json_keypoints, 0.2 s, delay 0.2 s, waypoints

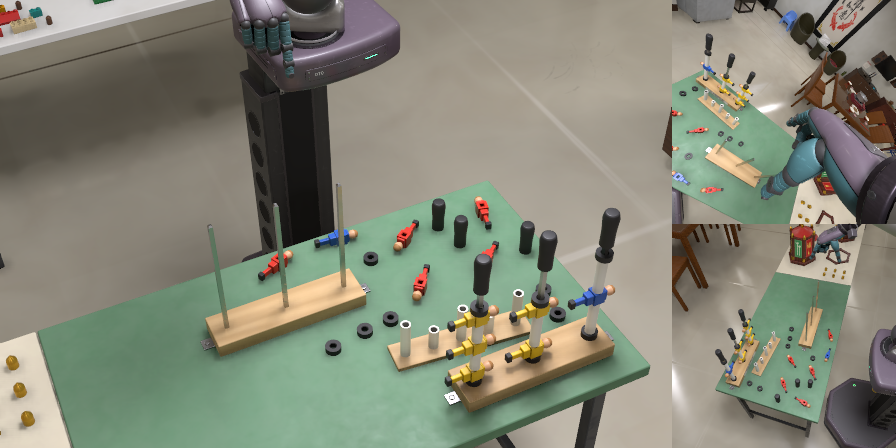R 417 -237 560, 0 0 -100, 100 0 0, 72, tips 15 -12 123, 16 105 124, 6 44 75, -10 40 66, -21 39 60. Base. Camera 1696 -776 1464, -66 33 -68, 48 88 -4
{"arm": {"points": [417.1, -237.5, 680.0, 371.0, -237.5, 560.1, 463.0, -237.5, 560.0], "thumb": [15.1, -12.3, 123.0], "index": [15.5, 105.5, 123.8], "middle": [5.9, 43.8, 74.6], "ring": [-9.9, 40.1, 66.4], "little": [-21.1, 39.1, 60.0]}, "base": [0.0, 0.0, 0.000]}

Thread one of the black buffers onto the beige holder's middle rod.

{"arm": {"points": [419.6, -241.1, 680.0, 374.1, -241.1, 560.1, 465.0, -241.1, 560.0], "thumb": [14.9, -12.0, 123.1], "index": [15.7, 105.6, 124.2], "middle": [5.9, 43.8, 74.5], "ring": [-10.0, 40.4, 66.3], "little": [-21.4, 39.3, 60.2]}, "base": [-7.3, 13.6, -0.019]}
